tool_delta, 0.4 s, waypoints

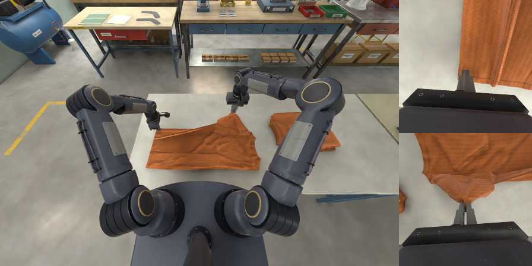R 200 609 535, 0 100 0, -100 0 0, 5. L -274 762 502, 0 100 0, 0 0 -100, 0. Base. Head 0 58. Camera 1578, 0 85 53, 100 0 0

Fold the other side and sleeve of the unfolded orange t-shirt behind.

R500500500500500500495 L483505502499500500501 B501500500 E499500
